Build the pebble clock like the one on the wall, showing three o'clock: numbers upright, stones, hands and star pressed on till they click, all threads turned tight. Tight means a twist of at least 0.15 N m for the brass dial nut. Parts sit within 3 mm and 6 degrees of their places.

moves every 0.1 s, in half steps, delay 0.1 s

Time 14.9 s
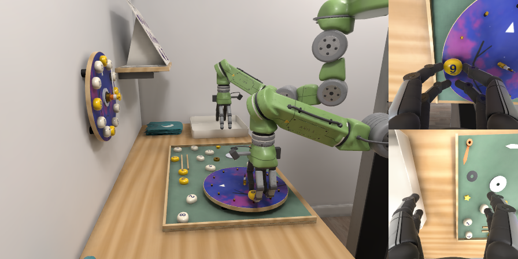C517 R533586558500600500506500400126t518426647i518574647m482574647r482426647e595551521 L545599415500600500493500600032t518523647i518475647m482489644r482511644e619555406

L500516502500498502500
L500518502
L502514500
L502508498
hold
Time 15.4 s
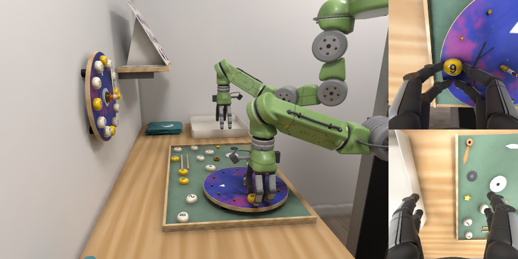C517 R533586558500600500506500400126t518426647i518574647m482574647r482426647e595551521 L544603415500600500492500600032t518523647i518475647m482489644r482511644e619557406

L502500500500500500500
L502498500
Lt500494499i500509498
L502500500t500498500i500503500
L502502500t500501500i500499500m500499500r500501500
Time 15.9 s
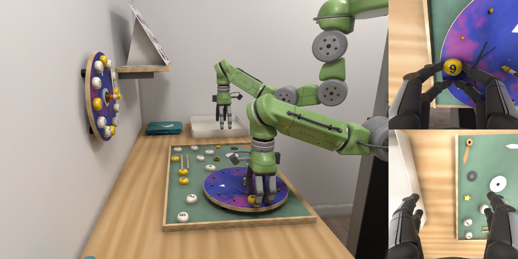C517 R533586558500600500506500400126t518426647i518574647m482574647r482426647e595551521 L544604415500600500492500600033t518523647i518474647m482489644r482511644e619557406

Lt500501500i500499500m500498500r500502500
L502498498t500502499i500498499m500497500r500503500
L502490498t500503499m500497500r500503500
L502484500t500505500i500495500m500492501r500508501
L502488500i500496500m500487502r500513502
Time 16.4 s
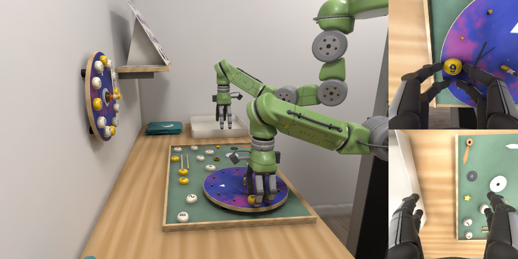C517 R533586558500600500506500400126t518426647i518574647m482574647r482426647e595551521 L544602415500600500492500600039t518526646i518472647m482486644r482514644e619557406

Lt500502500i500499500m500488502r500512502
Li500502500m500491502
Lm500495501r500505501
L502498498t500497500i500503500m500502500r500498500
L505490497t500492500i500507500m500509500r500491500
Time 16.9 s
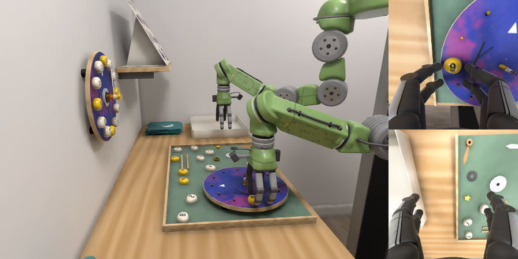C517 R533586558500600500506500400126t518426647i518574647m482574647r482426647e595551521 L544602415500600500492500600042t518529646i518471647m482472647r482528647e619556406

L507484496t500488500i500512500m500512500r500488500
Lt500488500i500512500m500511500r500489500
L502496500t500495500i500506500m500505500r500495500
Lt500496500i500506500m500504500r500496500
L502500498t500494498i500510497m500510497r500490497
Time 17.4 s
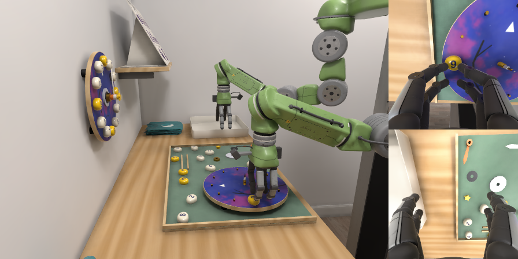C517 R533586558500600500506500400126t518426647i518574647m482574647r482426647e595551521 L545599415500600500492500600016t518515647i518483647m482485647r482515647e619555406

L504506497t500498500i500503500m500502500r500498500
L506512499
L506516499
L508522498t500502501
L508528498i500496502m500499500r500501500
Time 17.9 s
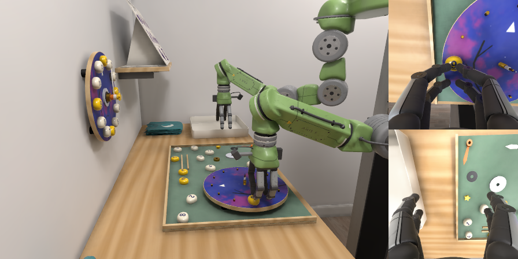C517 R533586558500600500506500400126t518426647i518574647m482574647r482426647e595551521 L545600415498600500492500600007t518512646i518489645m482488646r482512646e620556406

L510530498t500503501
Lt500504502i500496503
hold
L508526498t500499500i500502500m500506498r500494498
L508524498t500493498i500511496m500515494r500485494
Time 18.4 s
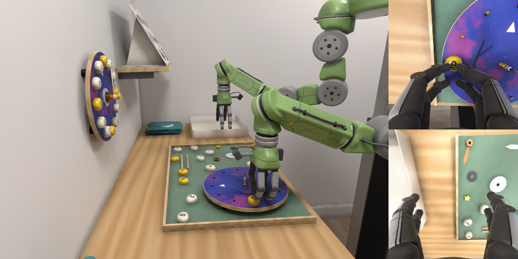C517 R533586558500600500506500400126t518426647i518574647m482574647r482426647e595551521 L545600415497600500492500600007t519512645i518488645m482487646r482513646e621557405

Lt500488495i500518492m500521490r500479490
L508524498t500488495i500519492
Li500512496m500512494r500488494
Lt499507504i500490505m500492503r500508503
L507518493t499512505i500487505m500489503r500511503
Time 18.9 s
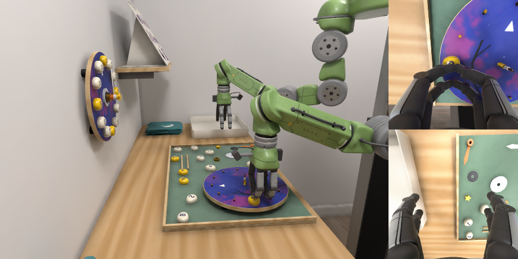C517 R533587558500600500506500400126t518426647i518574647m482574647r482426647e595551521 L545601416497600501493499600000t519508643i518497642m482494644r482506644e621557406

L505506493t499519505i500481504m500484502r500516502
L501492496t499527504i500473504m500482501r500518501
L500480498t500523501i500464504m500481501r500518501
L496474499500496498500t500511499m500485500r500515500
L469482498500476498500t500502499i500491500
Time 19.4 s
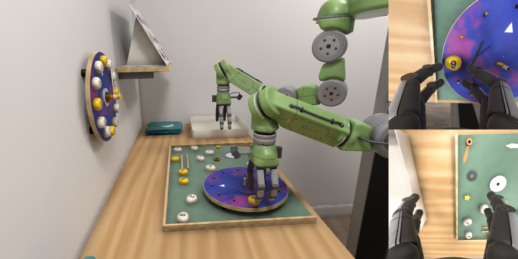C517 R533586557500600500506500400126t518426647i518574647m482574647r482426647e595551521 L545598415500600500492500600054t518536647i518467647m482471647r482529647e620555406

L436494495500454500500i500501500
L407504493500436500500i500504500m500498500r500502500
L388510490500426500500
L380512490500422502500
L380512490499420504500
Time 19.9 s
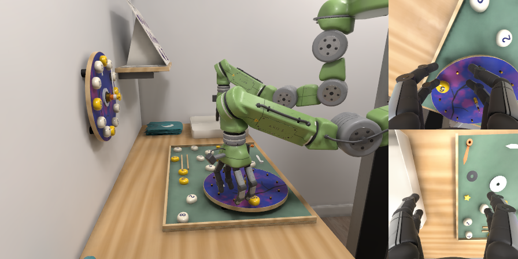C517 R533586558500600500506500400126t518426647i518574647m482574647r482426647e595551521 L519599413502600500437501577056t518536647i518464647m482465646r482535646e593554407

L381514488499420504500
L389514486499426504500
L410514488501440504500
L435514493501456504500
L466512495501476504500
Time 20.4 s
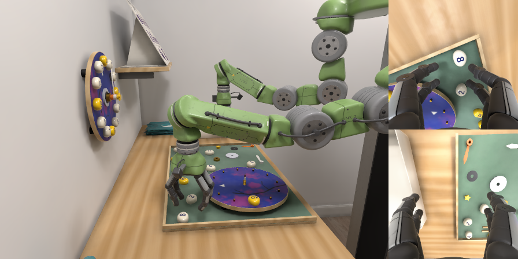C517 R533586558500600500506500400126t518426647i518574647m482574647r482426647e595551521 L493603411502600500405502530056t518536647i518464647m482465646r482535647e571549407

L491510498
L502506498
hold
hold
hold
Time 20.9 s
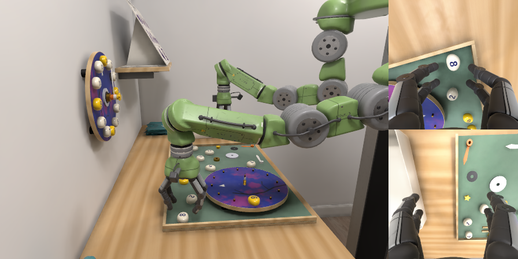C517 R533586558500600500506500400126t518426647i518574647m482574647r482426647e595551521 L490605411500600500403500524056t518536647i518464647m482465646r482535647e567548407

hold
L504524499500496500500t500497500i500503500m500503500r500497500
L504544501500494500500t500492500i500508500m500508500r500492500
L504534499t500488500i500512500m500512500r500488500
L502512498500498502500t500488500i500512500m500512500r500488500
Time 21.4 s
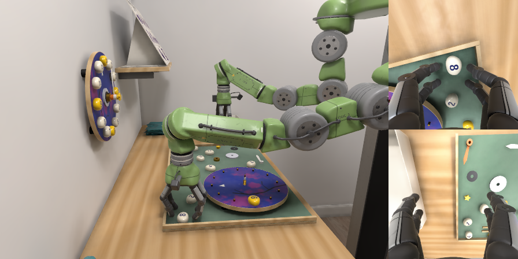C517 R533586558500600500506500400126t518426647i518574647m482574647r482426647e595551521 L490611411501600500402501521042t518528647i518470647m482471647r482529647e567550407

Lt500488500i500512500m500512500r500488500
Lt500489500i500512500m500512500r500488500
Lt501500500i500505500m500505500r500495500
Li500501499m500505500r500495500
L502502500500500500500t500494497i500508497m500503498r500497498
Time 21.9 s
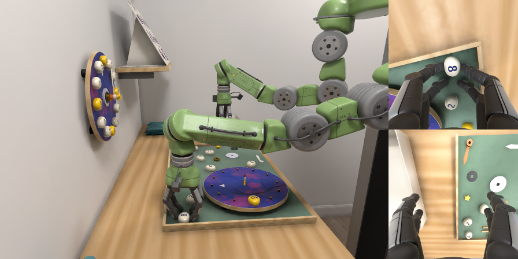C517 R533586558500600500506500400126t518426647i518574647m482574647r482426647e595551521 L490611411500600500402500521030t518521648i518475648m482484647r482516647e568550407

L502502500t500489497i500512496m500507497r500492497
Lr500494497
Lt500492498i500513497
L504496499
L517480503
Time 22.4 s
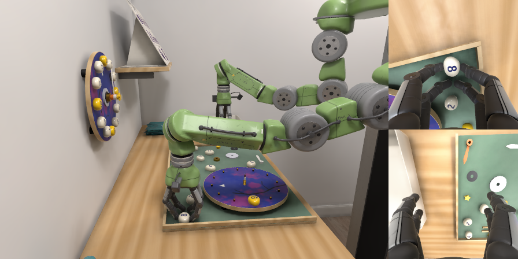C517 R533586558500600500506500400126t518426647i518574647m482574647r482426647e595551521 L490611411500600500402500521027t519519647i518476647m482491644r482509644e568550407

L536462507
L572456512500498500500
L602460518500496500500
L617466523500496500500
L619470525500496498500
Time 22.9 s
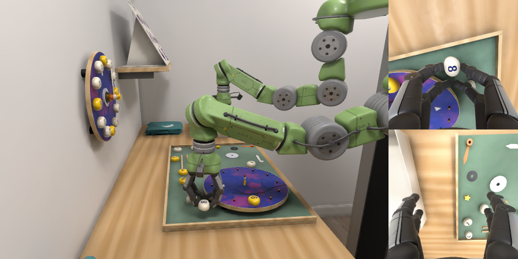C517 R533586558500600500506500400126t518426647i518574647m482574647r482426647e595551521 L508602414499600500402499519027t518519647i518476647m482491644r482509643e581556408

L619476525501494496500
L617478523501494496500
L619482523499496496500
L617486523499496496500
L602494520
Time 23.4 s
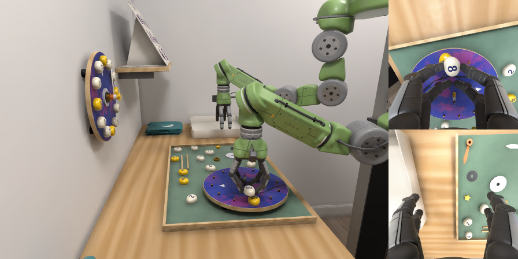C517 R533586558500600500506500400126t518426647i518574647m482574647r482426647e595551521 L543596422499600500401499513027t518519647i518476647m482491644r482509643e615560408

L579504515502498498500
L544514507
L515520501
L502516500i501512497
L502510500i501512497
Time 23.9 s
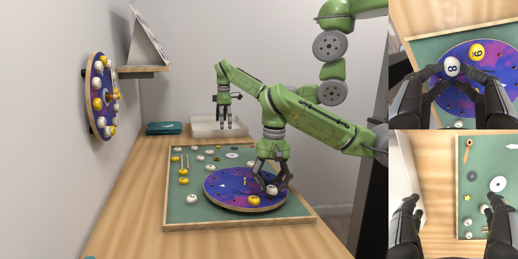C517 R533586558500600500506500400126t518426647i518574647m482574647r482426647e595551521 L553599424500600500401500513027t518519647i518476647m482491644r482509643e624563406

Li501512497
L504500499i501512497
Li501512497
Li502512497
Li502512496
L500508498500498500500i502512496
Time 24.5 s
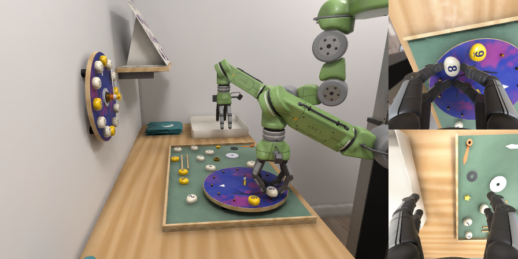C517 R533586558500600500506500400126t518426647i518574647m482574647r482426647e595551521 L554599424500600500401500513027t518519647i518476647m482491644r482509643e624563406

L500516498i502512497
L502516498i502512497
L502512500i502512497e504502499
L502506500i502512497e502498500
Li502512497e498500500
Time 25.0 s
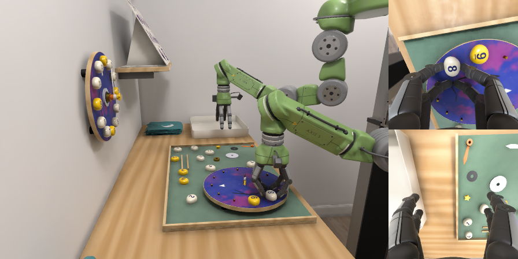C517 R533586558500600500506500400126t518426647i518574647m482574647r482426647e595551521 L553603424500600500401500512027t518519647i518476647m482491644r482509643e625565406

Li502512497
Li502512497
L502500500t500494498i502509498
L502502500t500498499i501503499
Re500502500 L502504498t500501500i500499500m500499500r500501500e502494500
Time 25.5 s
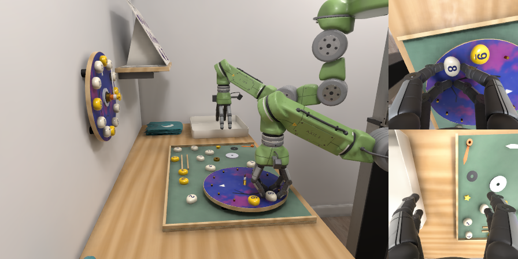C517 R533586558500600500506500400126t518426647i518574647m482574647r482426647e595551521 L553603424500600500401500512028t518519647i518476647m482491644r482509643e624565406

Re498504500 Lt500501500i500499500m500498500r500502500e502490500
L502498500t500502500i500498500m500497500r500503500
L502488500t500502500i500498500m500497500r500503500
L502482500t500505500i500495500m500492501r500508501
L502488498t500505500m500488502r500513502
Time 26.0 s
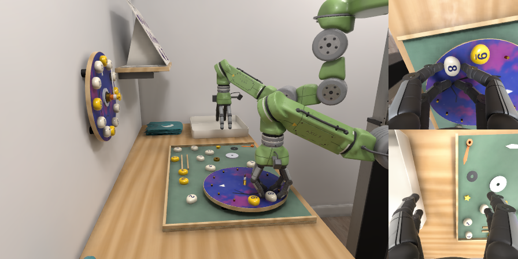C517 R533586558500600500506500400126t518426647i518574647m482574647r482426647e595551521 L553603424500600500401500512033t518522647i518473647m482489644r482511643e625563406

Li500498499m500488502r500512502
Li500502499r500509502
Li500503499m500495501
L504498499t500496500i500503500m500502501r500499501
L506492499t500490499i500508500m500508500r500492500
